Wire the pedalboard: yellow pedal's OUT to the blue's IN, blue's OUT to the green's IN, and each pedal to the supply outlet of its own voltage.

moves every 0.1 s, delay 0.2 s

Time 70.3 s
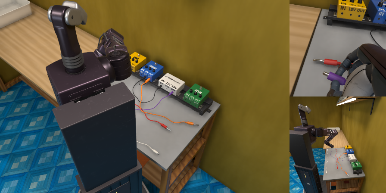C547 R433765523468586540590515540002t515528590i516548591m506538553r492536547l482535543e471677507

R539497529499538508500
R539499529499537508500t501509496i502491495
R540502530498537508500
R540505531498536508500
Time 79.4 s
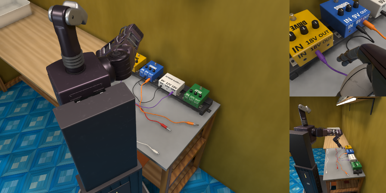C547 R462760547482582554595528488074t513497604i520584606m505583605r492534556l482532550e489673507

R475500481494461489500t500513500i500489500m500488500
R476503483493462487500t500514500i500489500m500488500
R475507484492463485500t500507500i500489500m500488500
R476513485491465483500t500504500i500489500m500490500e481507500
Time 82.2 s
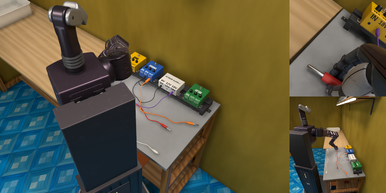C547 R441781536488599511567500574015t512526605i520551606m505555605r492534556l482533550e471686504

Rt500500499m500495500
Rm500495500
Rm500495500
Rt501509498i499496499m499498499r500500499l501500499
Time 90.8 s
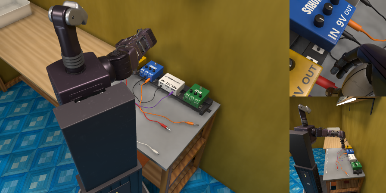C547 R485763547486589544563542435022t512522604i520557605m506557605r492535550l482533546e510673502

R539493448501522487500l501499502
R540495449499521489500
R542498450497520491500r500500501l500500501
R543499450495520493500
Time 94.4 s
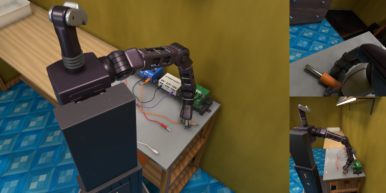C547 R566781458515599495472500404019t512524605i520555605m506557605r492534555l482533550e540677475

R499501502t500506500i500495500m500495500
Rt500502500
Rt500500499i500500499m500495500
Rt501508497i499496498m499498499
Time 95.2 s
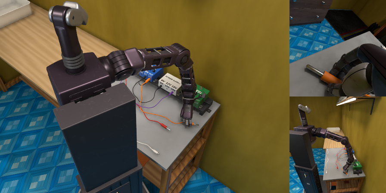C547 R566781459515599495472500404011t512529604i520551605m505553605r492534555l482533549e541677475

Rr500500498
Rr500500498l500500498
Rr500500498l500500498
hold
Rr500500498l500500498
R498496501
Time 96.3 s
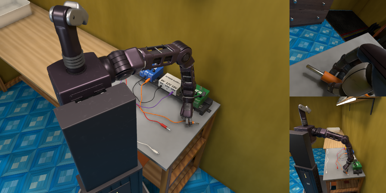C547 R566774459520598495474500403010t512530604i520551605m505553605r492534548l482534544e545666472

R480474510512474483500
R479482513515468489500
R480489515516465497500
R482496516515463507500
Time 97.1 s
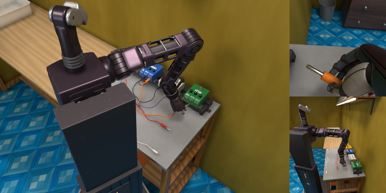C547 R553760469519587545545533417010t512530604i520551605m505553605r492534548l482534544e550652464

R503517513495485511500
R502511507497494505500
hold
hold
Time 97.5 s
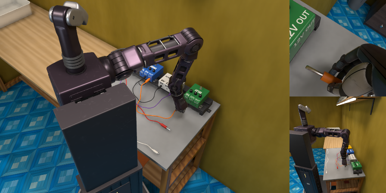C547 R551767476480589540564543436010t512530604i521551606m505553605r492535547l482535543e549652465

hold
hold
R499500501
hold
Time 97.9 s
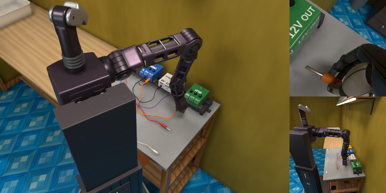C547 R551768476478589539564544437010t512530604i521550606m505553605r492535547l482535543e549653466

hold
R502499505500501500500
R506498509501502500500i497487495m500491497r499501500
R508498511501502500500
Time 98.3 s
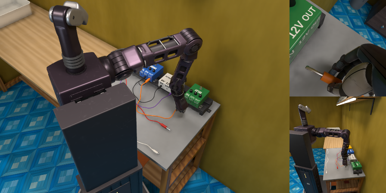C547 R552768477478589539564544436010t512530604i521550606m505553605r492535547l482535543e549653466

R507498510
R506499509
R505500507
R503500504
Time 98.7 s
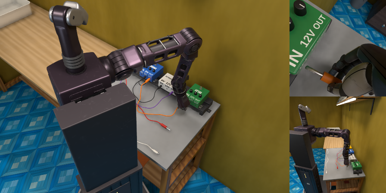C547 R555767481479589541562544436010t512530604i521550606m505553605r491536547l482535543e548653467

hold
hold
hold
R499499501t505531484i496482491m499486493
R501499502t507539476i495477488m499482490
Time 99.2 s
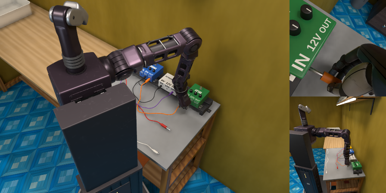C547 R556767482479589541562544436010t512530605i521550606m505552605r491536547l482535543e548653467

R503499505t507540475i494477488m499481490
R504500507i494477488
R504500509i495477488
R506500510
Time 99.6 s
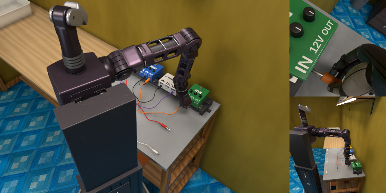C547 R557767484479589540562544435008t511530604i520550605m506552605r491536547l482535543e548653467

R506500510
R506499511
R507499513
R508500515
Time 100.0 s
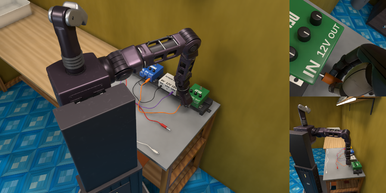C547 R559768485479589540562544435008t509530604i520550605m506552605r491536547l482535543e548654468

Rt511540475
hold
Rt511540475i496479490m498481490
hold
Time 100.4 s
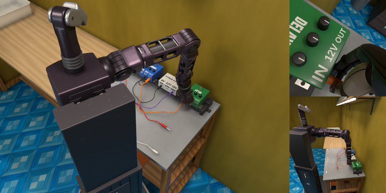C547 R561768488479589540562544435008t508531604i520550605m506552605r491536547l482535543e548655468

hold
R498499502
R496499497
R495500497
hold
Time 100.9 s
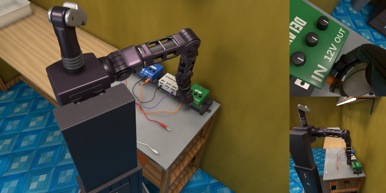C547 R561767487479589540562544435008t509531604i521550605m506552605r491536547l482535543e548654468

hold
R497499499
hold
hold
Rt503523491i496489496m499490496
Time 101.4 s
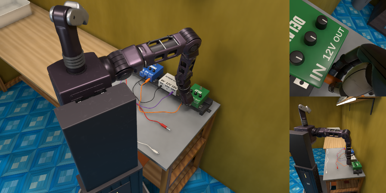C547 R561767487479589541562544436008t510531604i522550605m506552605r491536547l482535543e548654468

R498499500t500499500i500499500m500499500
Rt500498500i500502500m500502500
R497498499500501499500t500496500i501504500m500504500
R494491495501503498500t501493499i500506499m500506499r500500501l500500501
R489484490502507495500t502494499i499505499m499506499r501497503l501497503
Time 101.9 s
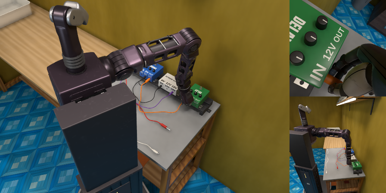C547 R560767487479589541562544436012t510528605i522552606m507553606r491536547l482535543e548654468

R480481482503517489500t502496500i498502500m499503500r500498505l500499503
R473482477505528484500t502499500m499498500r500499503l501498505
R469486477503535482500i499499500r500500502
R468491477499539483500t501501500i500499500r500500502
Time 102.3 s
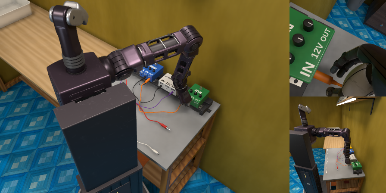C547 R556761482496589545556540427024t512522604i521557605m506560605r492534551l482533545e549649465

R468496478494539487500i500499500m500498500
R468499479490539491500r500500502l500500501
R470502480488538497500r500500502l500500501
R472504481488537502500l500500501
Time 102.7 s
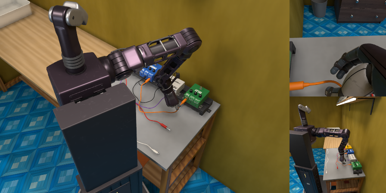C547 R546758474533586538524532408021t513523604i520556605m506556605r492534553l482533548e548654467

R473507480489536507500r500500502
R475510481491534512500
R478517481494533518500
R482524483499530521500
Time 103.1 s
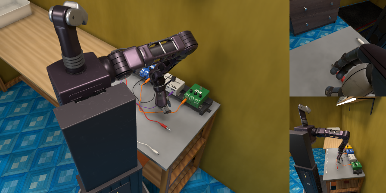C547 R534760464542591500469514406020t513523604i520555605m506555605r492534555l482533550e546659471

R488529489503522517500
R495530494504512512500
R498521497503505506500
hold
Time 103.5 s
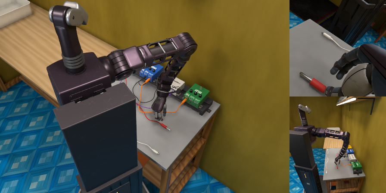C547 R528768458518598488438502422020t513523604i520555605m506555605r492534556l482533550e545662472

hold
hold
hold
R501505497t500497500i500503500m500503500
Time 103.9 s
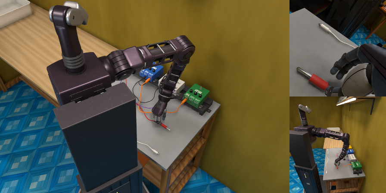C547 R527774457512599489435500424020t513523604i520555605m506555605r492534556l482533550e544666473

R504510494
R505513494t500498500
R503513496
R501512498
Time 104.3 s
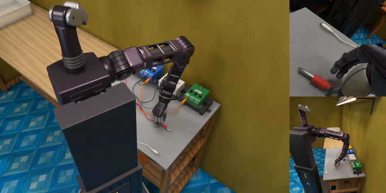C547 R529776456512599489435500424025t513521604i520558605m506558605r492534556l482533550e543669473

R500510498500500500500
R499506499
hold
hold
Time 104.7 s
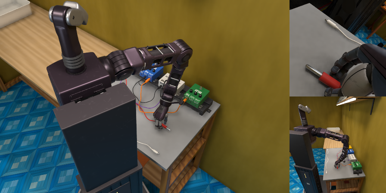C547 R529781455512599489434500424025t513521604i520558605m506558604r492534556l482533550e542673474

Rm499501501
Rm499501502
Rt500505500i500495500m500497501
R500501502t500504500m500497501
Rt500504500i500494500m500496501
R501501502t500503501i500494500m500496501
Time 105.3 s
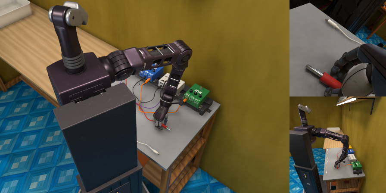C547 R529781455512599489435500424022t513522604i520556606m505557605r492534556l482533550e542673474

R501501502t500503500i500494500m500496500
Rt500504500i500494500m500495500
Rt500501500i500499500m500495500
Rm500496500
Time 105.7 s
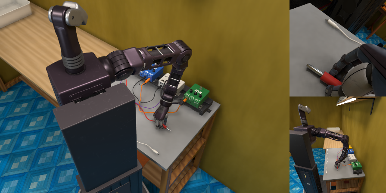C547 R530781455512599489435500424014t513526605i520550606m506553605r492534556l482533550e542673474

Ri499500499
Rt501510497i499493498m499498499r500500499
Rt502518494i498489497m499495498r500500497l500501498
Rt502523491i498487496m499492496l501500498
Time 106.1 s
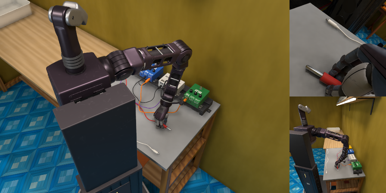C547 R530781455512599489435500424013t512525605i520550606m506550605r492534556l482533550e542673474

Ri497487495
Rm500491496r500500498l501501498
Rr500500498l501500498
Rt503521492r500500498
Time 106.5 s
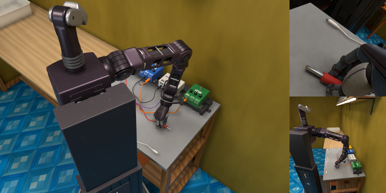C547 R530781455512599489434500424010t512527604i520549606m505550604r492534553l483533548e542673474

Rr500500498l500500498
R498499501
R498493501r500500498l500500498
R497484502501499498500
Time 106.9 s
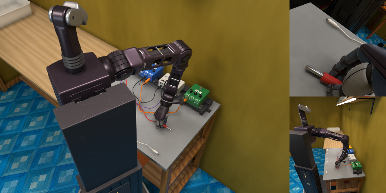C547 R530781455512599489434500424010t512527604i520549606m506550604r492534550l482533545e542673474

R492472506502496492500
R486465512504491485500r500501499l500501499
R477465525507484481500
R469470540510476479500
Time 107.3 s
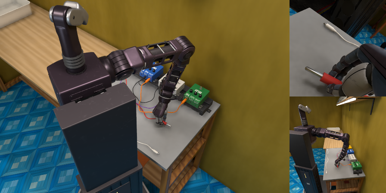C547 R528771458522597493440508421010t512527604i520549606m506550604r492534549l482533544e545664472

R465478551511471481500
R463485556510469486500t504521492r499501499l500501499
R463490557507467491500e473526529
R464493556504465495500e470522530
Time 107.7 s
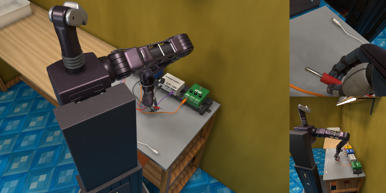C547 R515761477543588519477531408010t512527604i520548606m506550604r492534548l482534543e541667477

R465496556499464499500e466516531
R465499557494463501500e461507534
R466502559488462502500e453499538
R468504560484463501500e447496537
